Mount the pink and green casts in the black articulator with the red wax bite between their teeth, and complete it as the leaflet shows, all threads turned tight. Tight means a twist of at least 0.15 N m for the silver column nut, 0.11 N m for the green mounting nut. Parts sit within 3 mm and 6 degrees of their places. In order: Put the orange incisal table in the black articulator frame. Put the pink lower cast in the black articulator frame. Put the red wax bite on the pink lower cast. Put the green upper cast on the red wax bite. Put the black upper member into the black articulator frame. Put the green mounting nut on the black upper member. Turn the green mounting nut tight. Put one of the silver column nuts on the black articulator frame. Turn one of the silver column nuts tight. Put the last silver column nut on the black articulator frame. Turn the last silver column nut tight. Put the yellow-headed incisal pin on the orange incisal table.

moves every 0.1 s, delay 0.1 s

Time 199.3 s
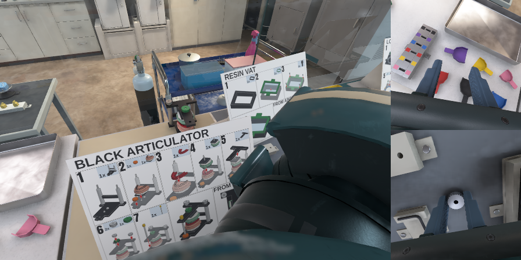C543 R587640357500600500594500535024e608552293 L338572242461571558583500556043e396540145 E451543

hold
hold
R500489500500499500500
R499478500500497500500
R499468500499493500500e503488493
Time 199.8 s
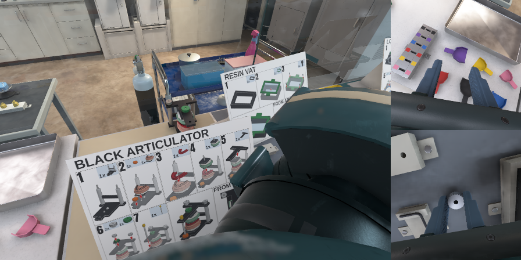C543 R586635357500600500593500537023e609549292 L338572242461571558583500556043e396540144 E451543

R500461500499491500500e503488491
R499455500500488500500e503486490
R498451500500486500500e502485493
R497449500499485500500e502487493
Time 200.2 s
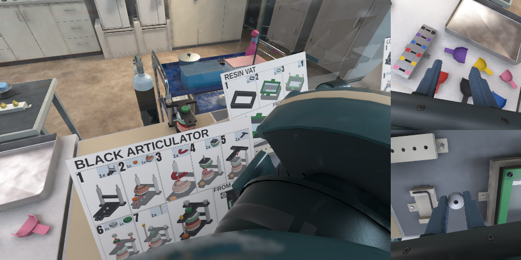C543 R586616357500600500585500552023e610544288 L338572242461571558583500556043e396540145 E451543

R496449501499485500500e501489497
R493450502499484500500e501489500
R490450502500484500500e500490505
R486451503500483500500e499491508 Le500500500
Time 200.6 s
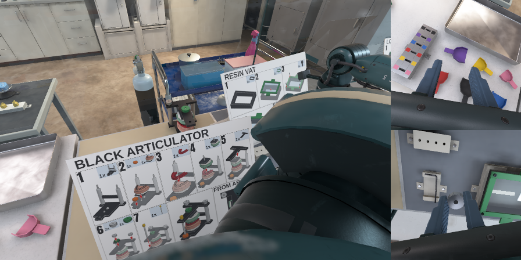C543 R584594358501600500571500570023e610539287 L338572242461571558583500556043e396540145 E451543

R482453504499483500500e498491514 Le500501500
R477456506499482500500e496484519
R472461507500482501500e494477521
R464469508500482501500e492476524
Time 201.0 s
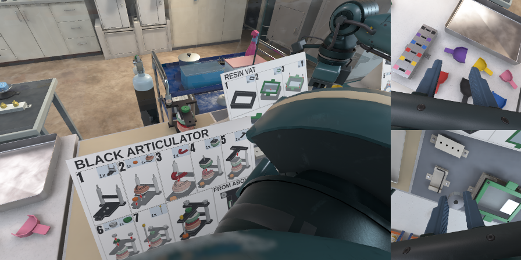C543 R575575360501600500551500586023e608532294 L338572242461571558583500556043e396540145 E451543

R459476510500482500500e490477527
R456486511500483500500e488485531
R456494511499484501500e487495533
R462499510499486501500
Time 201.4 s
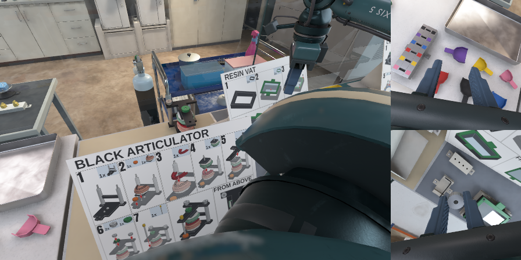C543 R556568364501600499527500596023e603526307 L338572242461571558583500556043e396540145 E451543

R472501508500489501500
R485500504501494500500
R495500501
hold
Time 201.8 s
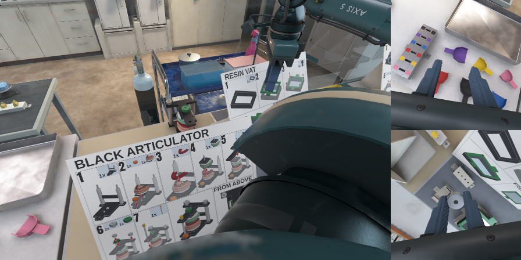C543 R549568366501600500517500599023e600527314 L338572242461571558583500556043e396540145 E451543

R500500500
hold
Re500509503
Re500517505
Re499518506
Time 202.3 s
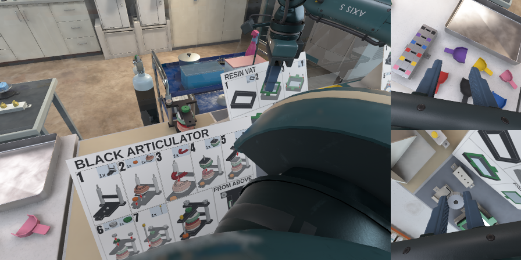C543 R549568366500600500517500599023e600530315 L338572242461571559583500556043e396540145 E451543

R501501500499500500500e499517505
Re498517506
Re498517506
Re498514505
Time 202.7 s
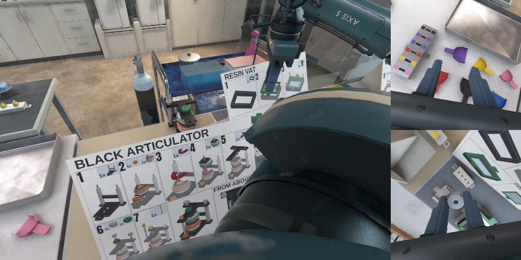C543 R549568366500600499517501599023e600538317 L338572242461571558583500556043e396540145 E451543

Re497513504 Le500501500
hold
hold
hold
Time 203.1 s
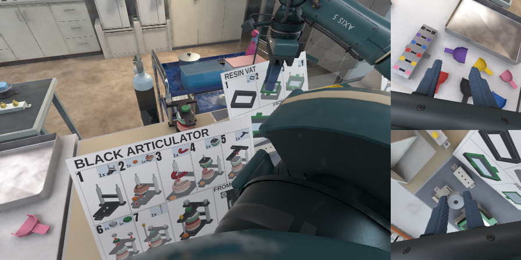C543 R549568366500600499517501599023e599541318 L338571242461571559583500556043e396540145 E451543

hold
R491499503501496500500
R480499507501491501500e493492513
R470500513500488501500e486487521 Le499498500
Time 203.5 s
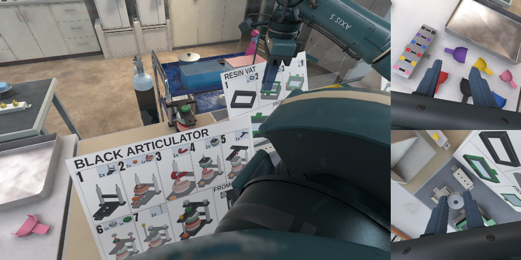C543 R545568368500600500510500599023e597540321 L338571242461571558583500556043e396540145 E451543

R464501518500485500500
R460501524500483500500
R458500529501482501500
R459500532501481501500
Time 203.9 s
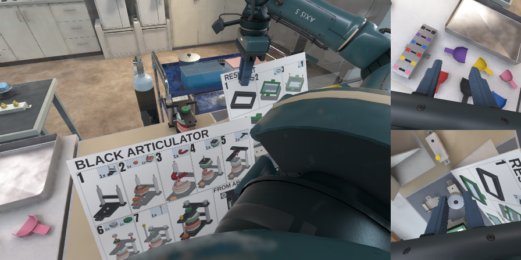C543 R528569377500600500486500599023e585537335 L338572242461571558583500556043e396540145 E451543

R461500536501481500500
R463500539500482500500
R465502542501482500500
R467507543501482500500
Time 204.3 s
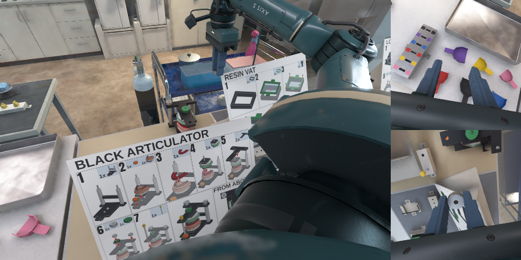C543 R512569394500600499459501591023e566538348 L338572242461571558583500556043e396540144 E451543

R469513542501482500500
R472523538501483500500e457499513 Le499500500
R476532534501484500500
R483538526502485501500
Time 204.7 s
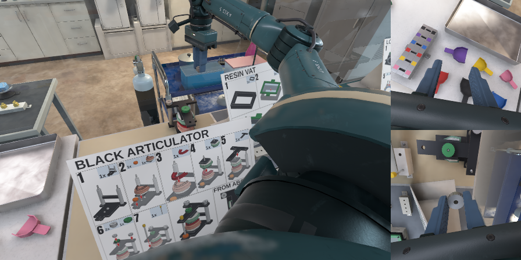C543 R499578410500600499438501578023e546538354 L338572242461571558583500556043e396540145 E451543

R489541517502487501500
R495537510501490500500
R497532506501492500500
R499524503501494500500
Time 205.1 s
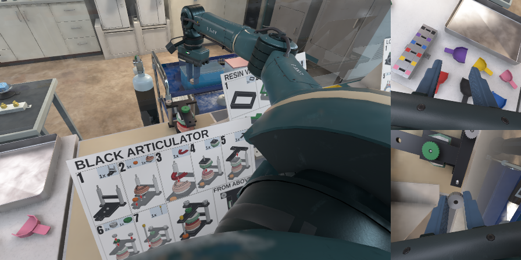C543 R496594415500600500426500567023e540543354 L338572242461571558583500556043e396540144 E451543

R500517501500496500500
R500509500
hold
hold
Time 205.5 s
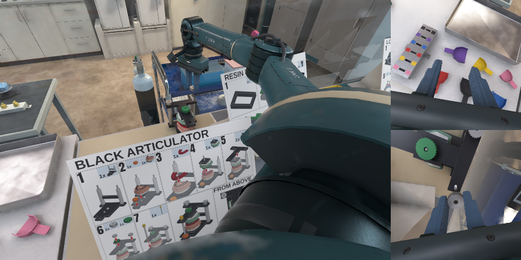C543 R495598415500600500423500564023e540545354 L338572242461571558583500556043e396540145 E451543

hold
R500501500
R500503500
R500505500
R500506500
R500506500
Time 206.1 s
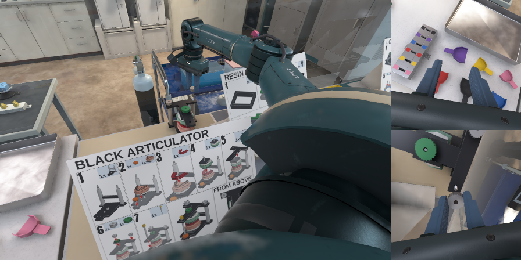C543 R495600415500600500423500564023e540546354 L338572242461571558583500556043e396540145 E451543

R500506500
R500506500
R500506500
R501506500
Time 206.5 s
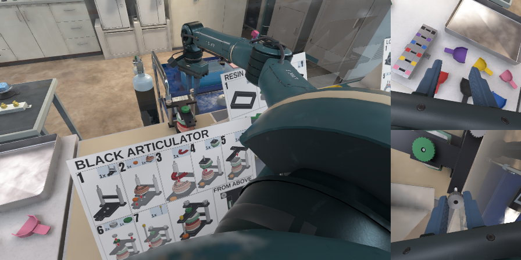C543 R495603415500600500423500564023e539547354 L338572242461571558583500556043e396540145 E451543

R501505500
R500505500
R500505500
R500505500
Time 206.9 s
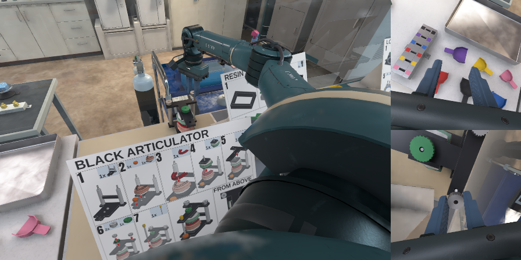C543 R495605415500600500423500564023e539548354 L338572242461571558583500556043e396540145 E451543

R500505500
R500505499
R500504500
R500506500
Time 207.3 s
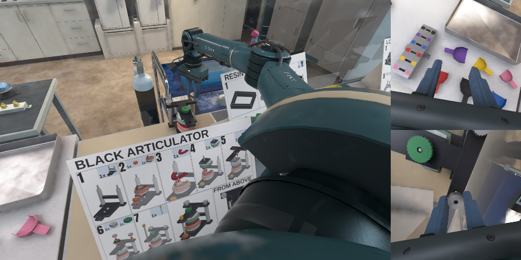C543 R495606415499600500423499564023e539548354 L338572242461571559583500556043e396540145 E451543

R500501501500500500500
R501498501
hold
hold
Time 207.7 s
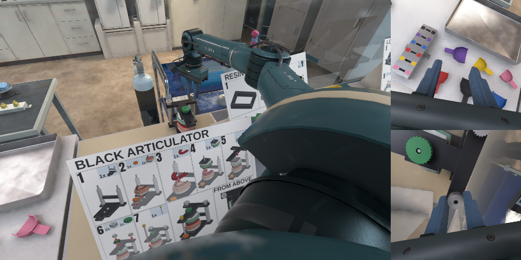C543 R495607415499600500423500564023e540548354 L338572242461571558583500556043e396540144 E451543

hold
hold
hold
R500501500500500499500
R500502500
